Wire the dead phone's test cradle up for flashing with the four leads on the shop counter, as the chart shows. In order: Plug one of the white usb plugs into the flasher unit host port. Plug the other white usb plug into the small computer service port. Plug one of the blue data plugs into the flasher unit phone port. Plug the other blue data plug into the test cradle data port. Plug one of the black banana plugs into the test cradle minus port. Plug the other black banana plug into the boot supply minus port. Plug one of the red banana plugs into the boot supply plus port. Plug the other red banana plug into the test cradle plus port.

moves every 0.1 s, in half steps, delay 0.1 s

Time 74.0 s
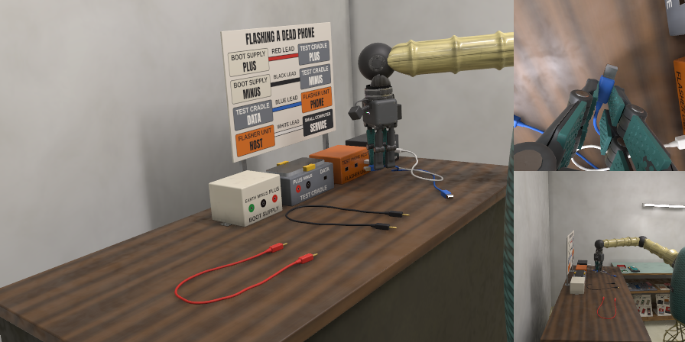C514 R567583590500600500479500598014e682525556

R510504524503550500500
R508506526503550500500e506506499
R507506527500550500500
R506508526500550500500
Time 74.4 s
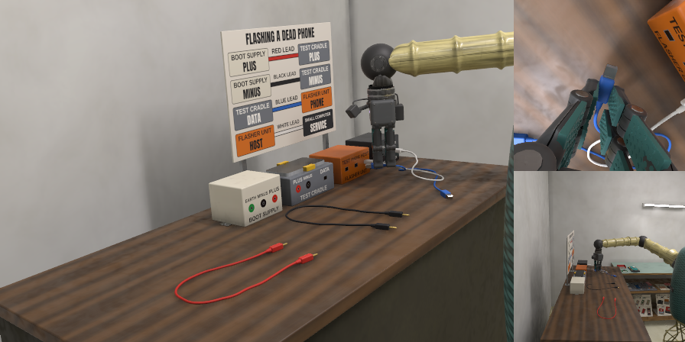C514 R569584595501600500516499599014e683525556

R503508527500548500500
R504508525502548501500
R503510527503546500500e492508504
R501512523501538498500e492508504
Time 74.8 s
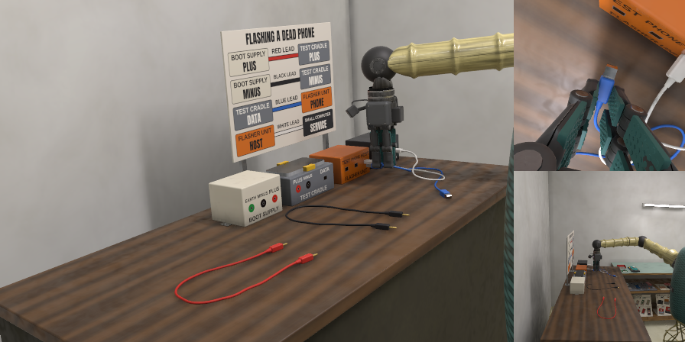C514 R570586601500600500551500586014e682524557

R500510517500522500500
R499504509
R500500503
hold
